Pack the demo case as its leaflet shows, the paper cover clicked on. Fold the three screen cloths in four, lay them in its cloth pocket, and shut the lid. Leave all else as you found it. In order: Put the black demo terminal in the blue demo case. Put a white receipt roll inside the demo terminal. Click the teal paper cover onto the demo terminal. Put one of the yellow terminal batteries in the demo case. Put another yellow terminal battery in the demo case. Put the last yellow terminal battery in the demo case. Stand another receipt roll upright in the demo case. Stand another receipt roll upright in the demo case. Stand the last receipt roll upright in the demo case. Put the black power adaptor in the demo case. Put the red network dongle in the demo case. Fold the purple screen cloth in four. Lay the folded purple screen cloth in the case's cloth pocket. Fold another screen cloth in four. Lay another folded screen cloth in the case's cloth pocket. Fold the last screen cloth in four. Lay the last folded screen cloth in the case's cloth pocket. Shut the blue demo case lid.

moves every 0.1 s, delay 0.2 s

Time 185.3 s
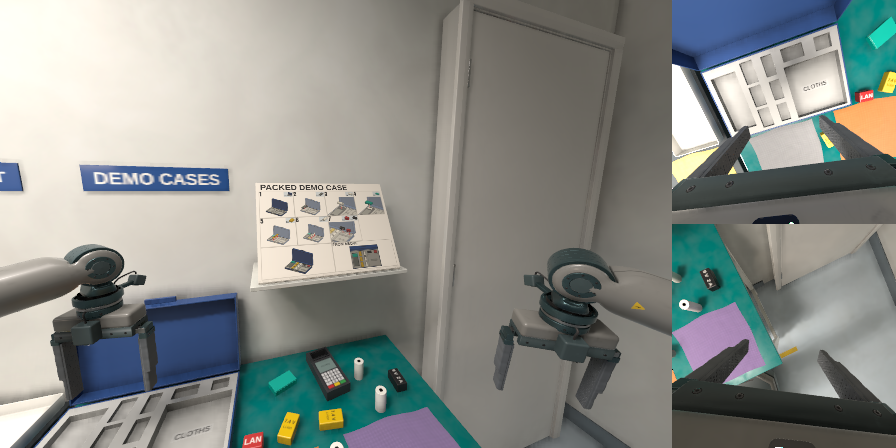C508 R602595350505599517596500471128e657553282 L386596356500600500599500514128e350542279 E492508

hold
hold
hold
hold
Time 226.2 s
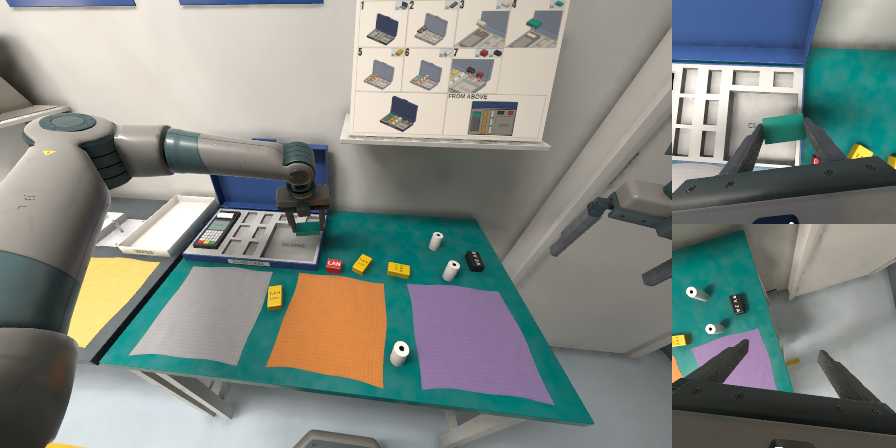C540 R629584326509599514586500448128e665542247 L474613389498595531600500507073e396533340 E506540

L446496512500505500500e460503477
L446496512500505500500e462503476
L446496512500505500500e465503476
L446497511500505500500e467505476
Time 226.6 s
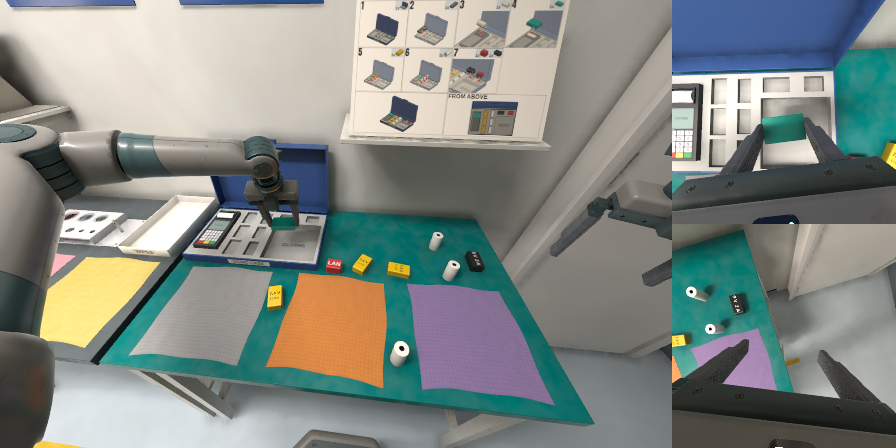C540 R629584326509599514586500448128e666542247 L454612393500595531600500501073e381534331 E506540

L446496512500505500500e470506477
L447496512501505500500e473507478
L449497514501505500500e478507481
L451499516501504501500e483504484
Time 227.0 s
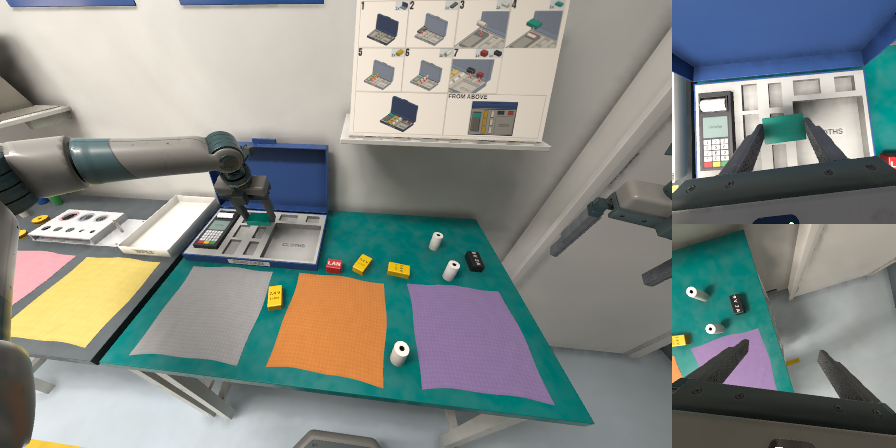C540 R629584326509599514586500448128e666542247 L435611398503595531600499494073e369536322 E506540

L453500519500503501500
L456501521
L459502523
L462504525
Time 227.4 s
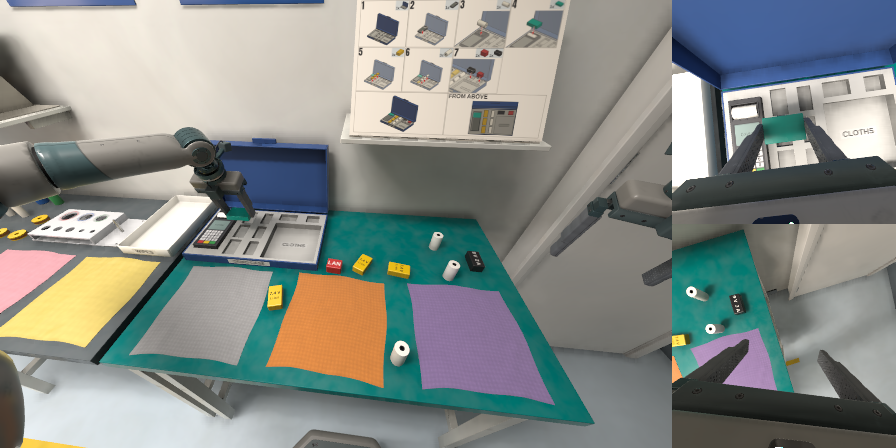C540 R629584327509599514586500448128e666542248 L418611405504595531599500489073e364538317 E506540

L464505526
L467506525
L477508517
L488511509
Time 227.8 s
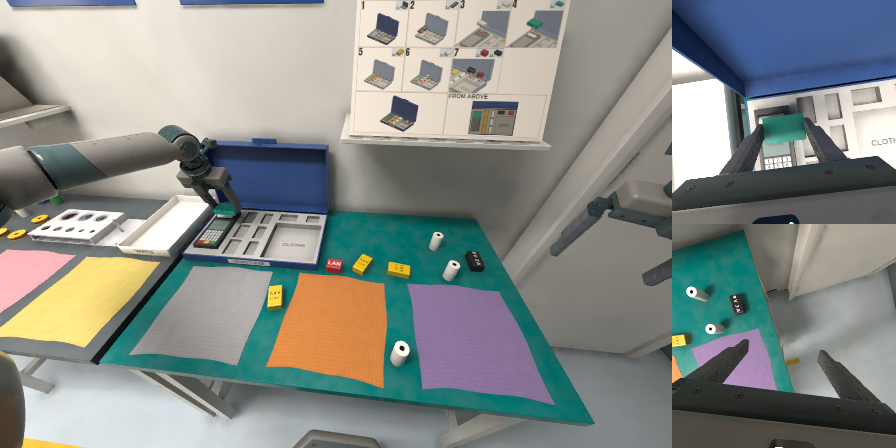C540 R629584326509599514586500448128e666542248 L405613415504595530599500489073e364541318 E506540

L496508502e502502502
Le502500502
hold
hold
